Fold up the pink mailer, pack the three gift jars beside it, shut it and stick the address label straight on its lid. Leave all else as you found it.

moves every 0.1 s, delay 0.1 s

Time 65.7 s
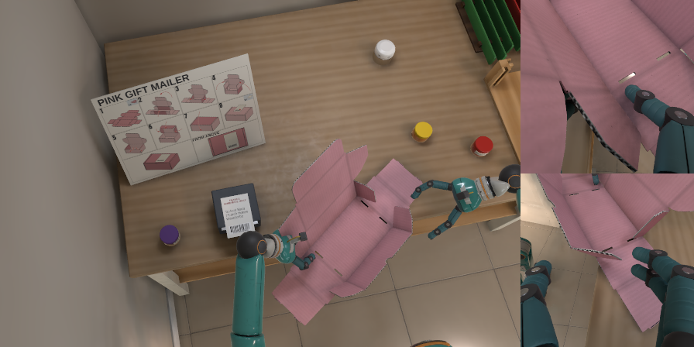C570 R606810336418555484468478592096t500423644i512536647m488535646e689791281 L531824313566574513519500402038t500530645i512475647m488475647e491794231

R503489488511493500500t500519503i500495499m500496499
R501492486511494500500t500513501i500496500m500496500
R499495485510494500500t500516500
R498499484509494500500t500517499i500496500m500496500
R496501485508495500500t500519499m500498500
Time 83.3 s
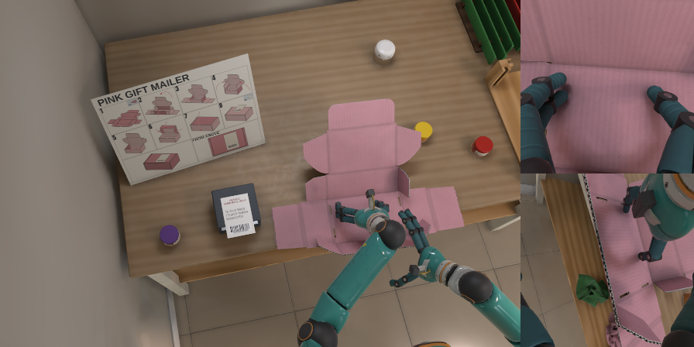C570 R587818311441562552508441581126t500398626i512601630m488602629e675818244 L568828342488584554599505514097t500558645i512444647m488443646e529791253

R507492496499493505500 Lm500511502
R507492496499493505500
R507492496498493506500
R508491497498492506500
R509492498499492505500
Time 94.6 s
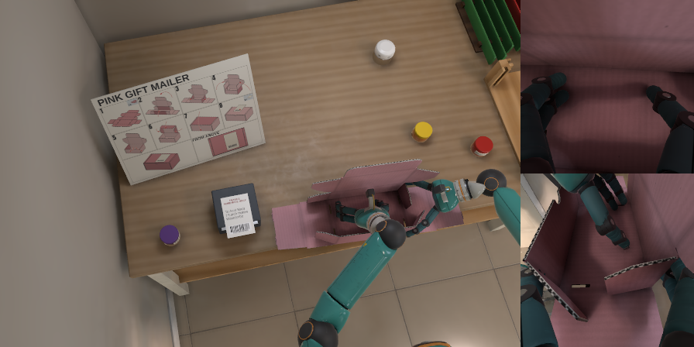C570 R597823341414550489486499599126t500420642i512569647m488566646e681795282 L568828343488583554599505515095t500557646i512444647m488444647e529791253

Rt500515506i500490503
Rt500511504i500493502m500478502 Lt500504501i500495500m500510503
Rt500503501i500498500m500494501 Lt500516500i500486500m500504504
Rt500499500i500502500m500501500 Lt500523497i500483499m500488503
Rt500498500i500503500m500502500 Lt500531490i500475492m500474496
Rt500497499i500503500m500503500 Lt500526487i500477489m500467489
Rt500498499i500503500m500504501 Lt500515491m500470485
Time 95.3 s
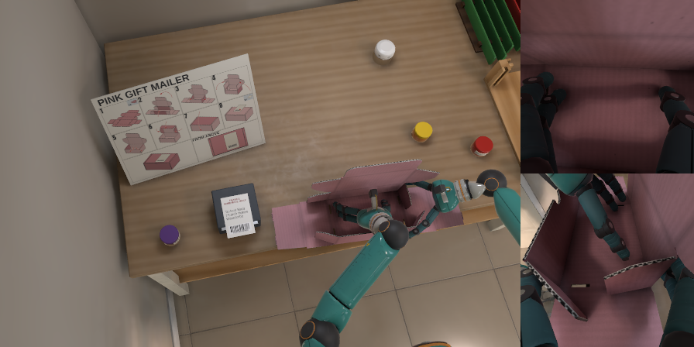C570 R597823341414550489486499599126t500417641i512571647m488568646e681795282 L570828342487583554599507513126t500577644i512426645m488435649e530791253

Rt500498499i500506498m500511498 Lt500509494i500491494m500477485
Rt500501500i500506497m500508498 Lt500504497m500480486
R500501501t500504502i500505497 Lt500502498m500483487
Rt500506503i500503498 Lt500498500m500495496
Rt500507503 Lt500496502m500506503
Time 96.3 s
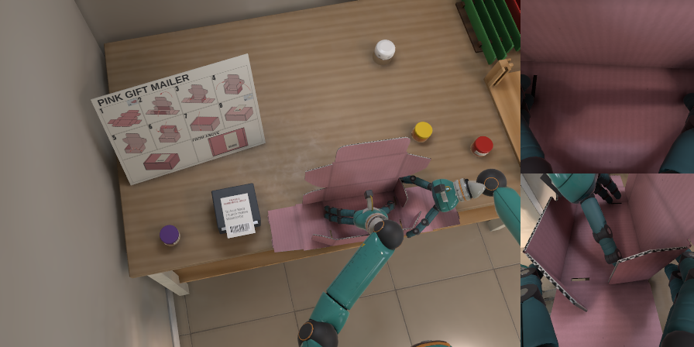C570 R597822341414550489486499599126t500418641i512582642m488578644e681795282 L568831342489584553599504515126t500595631i512410636m488408635e529792252

Rt500520507i500482506m500485504 Lt500479511i500519509m500519509
Rt500517506i500489504m500489503
Rt500509504i500499501m500494502 Lt500482509i500508503
Rt500506503i500502501m500497502 Lt500486507i500498499m500508504
Rt500504502i500503500m500498502 Lt500489507i500502502m500510506
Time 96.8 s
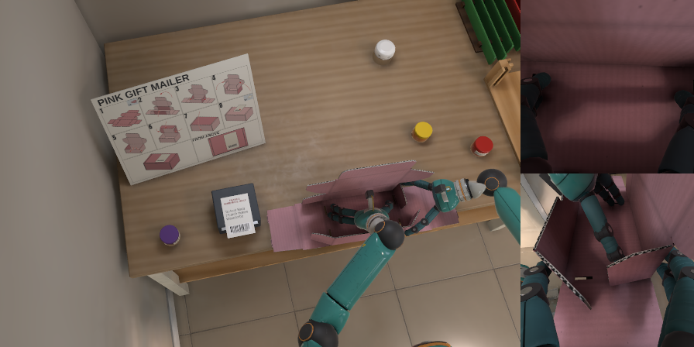C570 R597822341414550488486499599126t500425645i512571647m488570648e681795282 L569830342489584553599504514126t500587636i512428645m488415639e529792252

R497505498499501500500t500502501i500503499m500499501 Lt500493505i500499501m500508505
R496505496t500501500 Lt500496503i500498501m500506504
R496505496499500500500i500501499m500499500 Lt500498501i500495499m500504502
R497504497m500498500 Lt500501499i500486492m500497497
R496503497499500500500t500501500 Lt500502499m500496497
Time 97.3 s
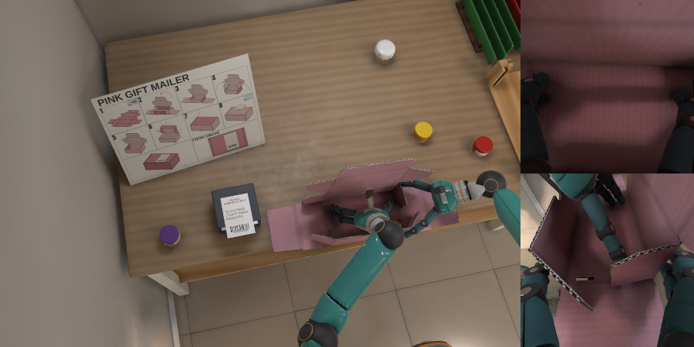C570 R596823340414550489487500599126t500423644i512576645m488574647e681796281 L569830342489584553599504514126t500587638i512424645m488416640e529792252

R497503497m500497501 L498506500t500502499i500490493
L499492500i500494496m500497498
Rt500501501i500498501m500497502 L498476498499503502500t500501499
R498501498499500500500m500497501 L493461492501511500500t500502499i500497499m500497499
L486458485502518499500i500498499m500498499
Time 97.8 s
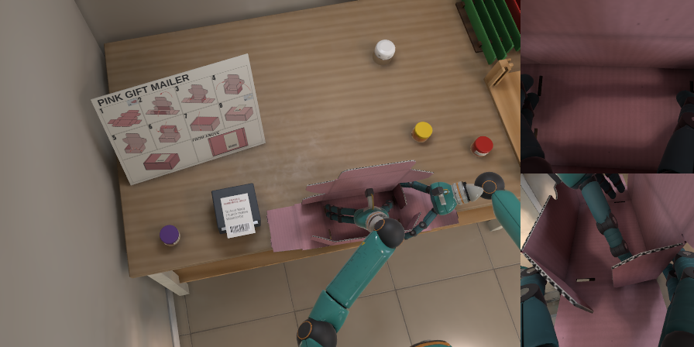C570 R595824340414550488487500599126t500421643i512578645m488576646e681796281 L568825342490585552599504513126t500590636i512411637m488412637e528791253

R499501499 L483458482502522498500e459495492
L483461482501523497500
Rm500498501 L481469485501523497500
L478480488502523497500
L476490491502524496500
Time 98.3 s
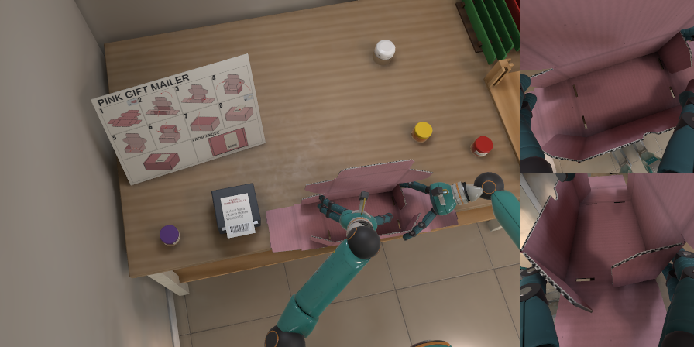C570 R595824339414550488487501599126t500420643i512577645m488575646e681796281 L560804333514582555597501474126t500592635i512409636m488410636e508789249

L475498494502524496500
L474503496502523497500
L474505497502523497500
Ri500498501 L473506497502523497500
L473507497503523497500
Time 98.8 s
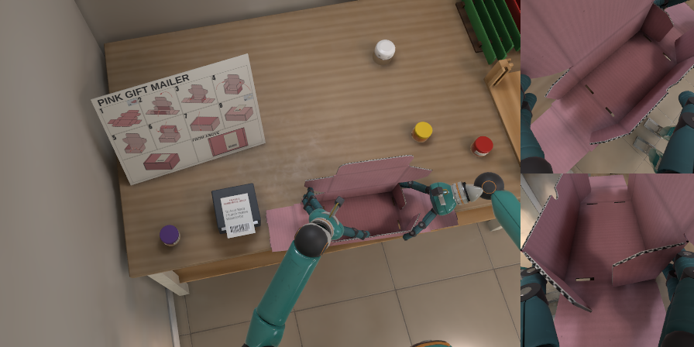C570 R595824339414550488487501599126t500420643i512578644m488576646e681796281 L547802330542578546576497435126t500592635i512410636m488410636e493787241

L473507497503523497500
L474509498503523497500
L477517499503523496500
L479525501502522496500
L485534502502520496500
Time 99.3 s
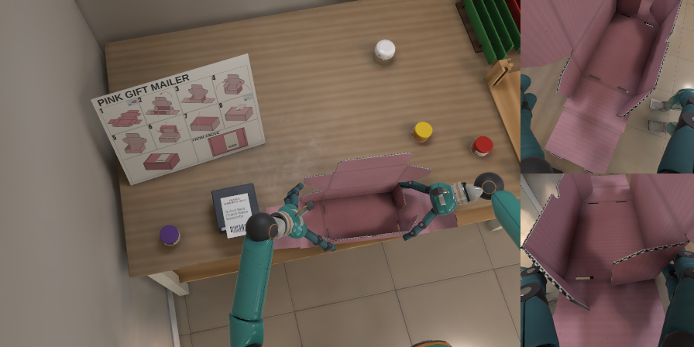C570 R595824339414550488487501599126t500420643i512579644m488575646e681796281 L533807329564573527541497409126t500592635i512410636m488410636e489783240

L492538503502517496500
L500537502501513497500
L508530503500509499500
L516523503500504500500
L520515503
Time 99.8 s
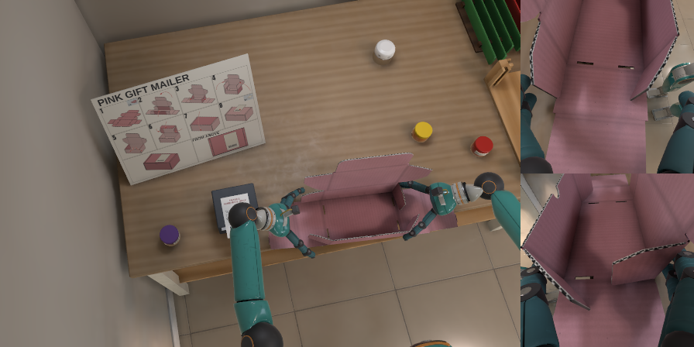C570 R595824339414550488487501599126t500420643i512579644m488575646e681796281 L531825329574567508513497401126t500592635i512410636m488410636e498779251

L513508501
hold
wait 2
Li500501501
R500501499
R500500498
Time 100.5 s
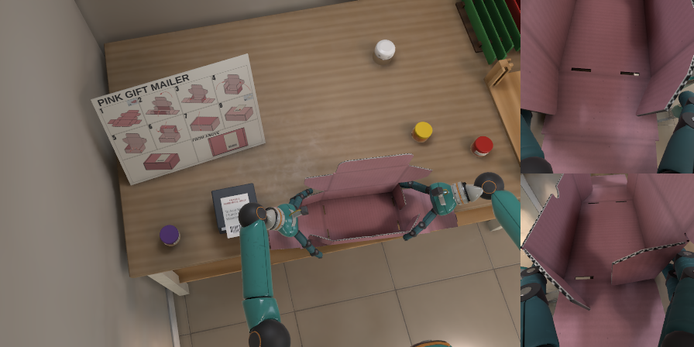C570 R595824339414550488487501599126t500420643i512578644m488575646e681796281 L536828330574567508513498401126t500592635i512409635m488410636e501781251

hold
hold
L499500500500501501500i500501501
L491498499500501506500
L483495497500501511500i500502501
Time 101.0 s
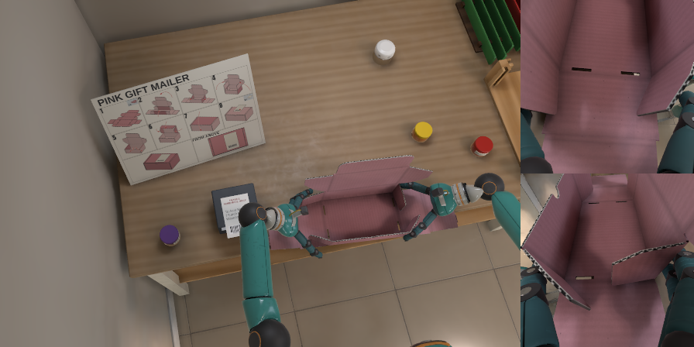C570 R595824339414550488487501599126t500420643i512578644m488575646e682796280 L536828330573567508513498401126t500592635i512409636m488410636e501780251

L478493495499502513500i500501500
L479493493499502512500i500500499
L485495487500501509500i500499499
L493499478500501506500
L498500473
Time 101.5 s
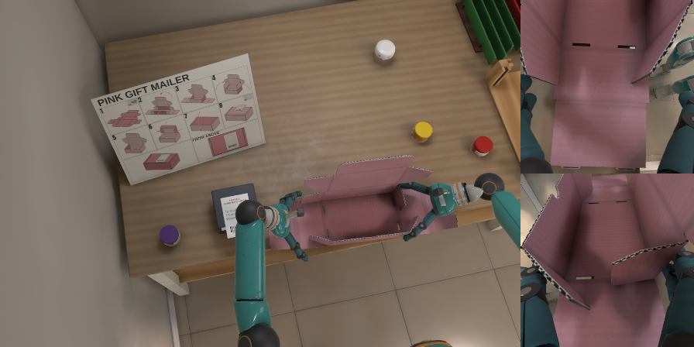C570 R595824339414550488487501599126t500420643i512578645m488575646e681796280 L526826327559581506510500401126t500592635i512410636m488410636e494779248

L501500472499500501500
L501501473
L501503476500500500500e487508478
L501507485
L501510494
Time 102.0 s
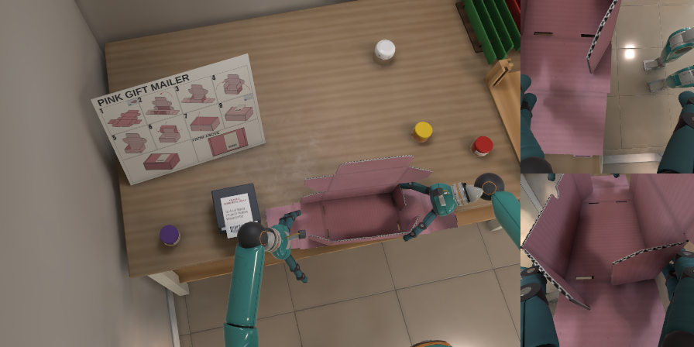C570 R595824339414550488487501599126t500420643i512578645m488575646e681796280 L525826312556583506510500401126t500592635i512410636m488410636e485786234

L500512499
L500511500
L500507500
R499500500
R497501500 L500502500499500501500
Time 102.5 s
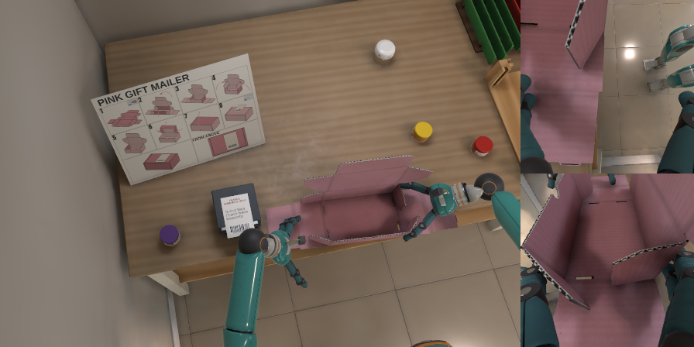C570 R595824339414550488487501599126t500420643i512578645m488575646e681796280 L526831311556583506510501401126t500592635i512410636m488409636e486787232

R496500499
R494500498500501500500
R493500498
R494500499 Lm500503502
R494500499501501500500
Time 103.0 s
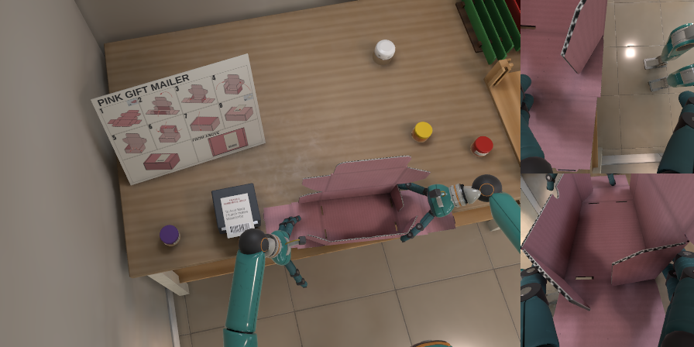C570 R593824338414550489488501599126t500420643i512578645m488575646e681797280 L525831311555583506511501401126t500592635i512410636m488407634e486787232

R494500499 Lm500504503
R494500498
L500501500m500505503
hold
R499500500 Lm500505503
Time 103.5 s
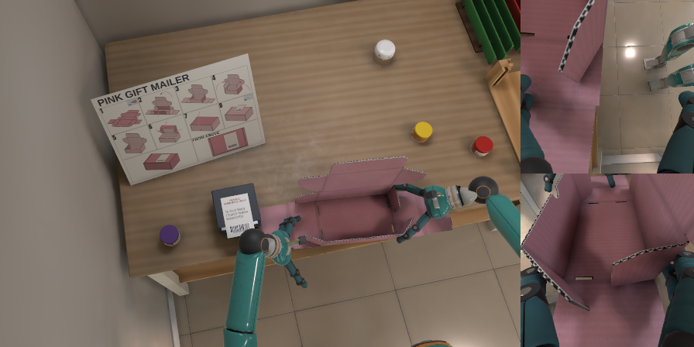C570 R591824338414550490489500599126t500420643i512578645m488575646e680798280 L525831311555583507511501401126t500592635i512410636m488408635e486787232

Lm500505503
Lm500506503
hold
L501500499
L501493499m500506504
L500487500
R502500501500499500500 L499489501m500502501
R505500503500498500500 L500495500m500497499
R506500504500497500500 L502499497m500496498
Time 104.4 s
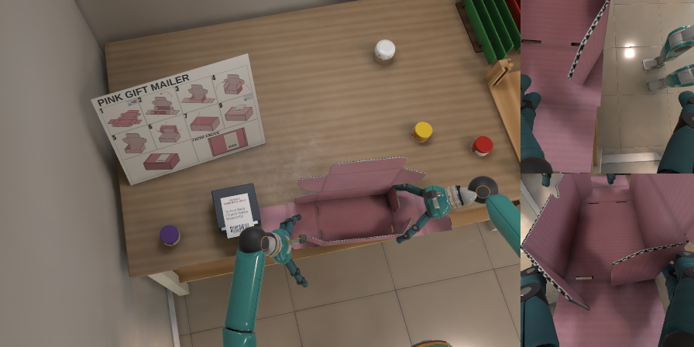C570 R591824338414550489488500599126t500420643i512578645m488575646e680797280 L526827311555583506510500401126t500592635i512410636m488414638e485786233

R506500503500497500500 L505499494
R506500503500498500500 L506500493500500499500
R505500503500498500500 L506500493m500499499
R506500503500498500500 L506500493
R506500503500498500500 L505500493499500500500
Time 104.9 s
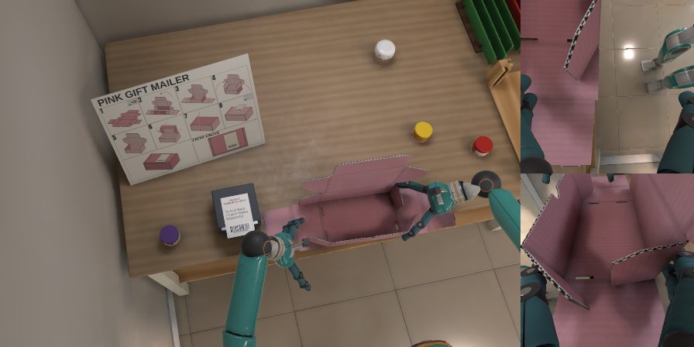C570 R594824339414550485484501599126t500420643i512578645m488575646e679796282 L528827308556583506510500401126t500592635i512410636m488410636e484788231

R506500503500498500500 L503503495
R505500503500497500500 L501506498
R505500503500497500500 L501508500
R505500503500498500500 L500507501
L500504500
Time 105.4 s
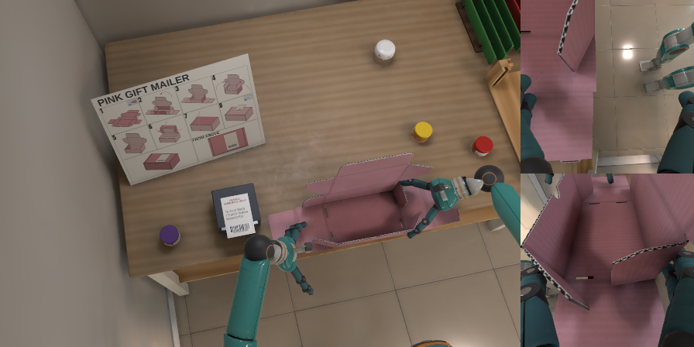C570 R597824341415549481479501598126t500420643i512578645m488575646e679794284 L529829306556583505510499401126t500592635i512410636m488410636e484789229

hold
hold
hold
L500502500
L500505500
L500507500
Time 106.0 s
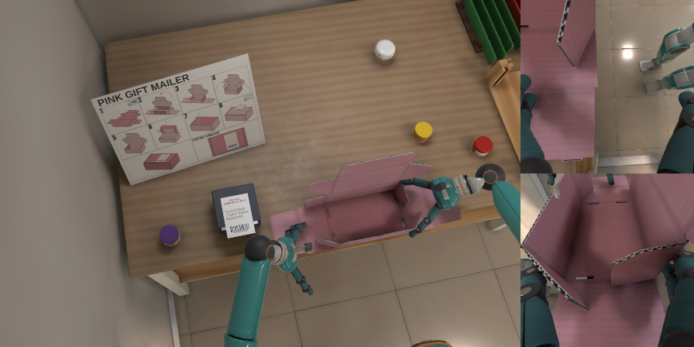C570 R598824341415549481478501598126t500420643i512578645m488575646e679794285 L529830306556583505510499401126t500592635i512410636m488410636e485789229

L500508500
L500508500
L499507499
L499507499m500504503
hold
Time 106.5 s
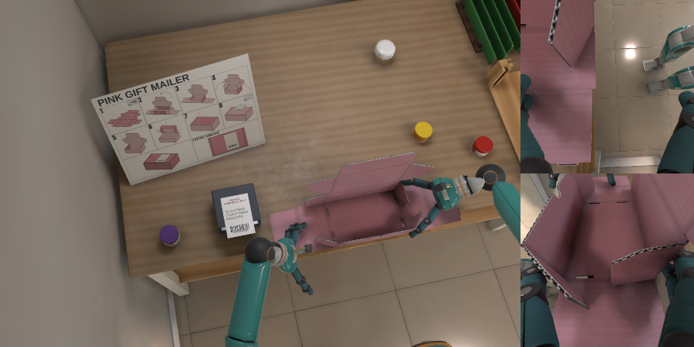C570 R598824341415549481479501598126t500420643i512578645m488575646e679794285 L530831306556583507510502401126t500592635i512410636m488407634e485790228

Lm500505504
L499506500m500506504
Lm500507504
Lm500507505
Lm500508505
R499500500
R497500500 L500507499m500509505
R496500499
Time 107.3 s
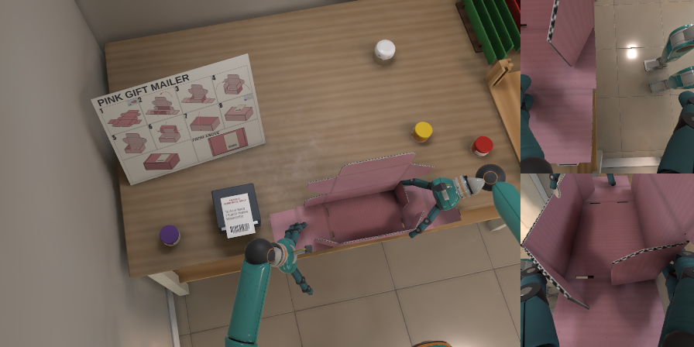C570 R598824341415549481479501598126t500420643i512578644m488575646e679794284 L529832306556583509510503401126t500592635i512410636m488407634e485791228

R494500499500501499500
R493500498 L499507499m500510506
R493500498501501500500
R493500498 L500508499m500511507
R493500498500501500500 Lm500512507
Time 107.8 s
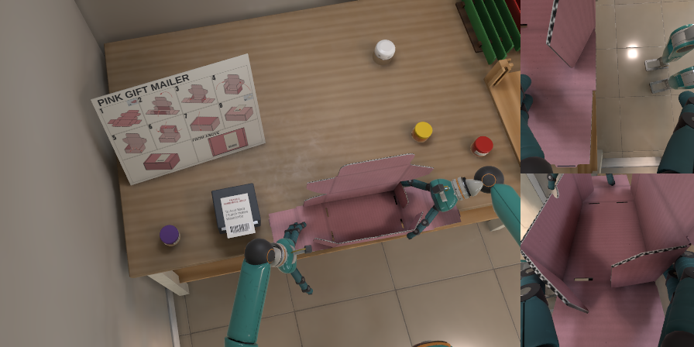C570 R596824340415550483480500598126t500419643i512579644m488575646e679794284 L529832307555583509511504401126t500592635i512410636m488407634e485791227

R493501499500501500500
R493501499500501500500 Lm500513508
R494500499 Lm500514508
hold
Lm500515509
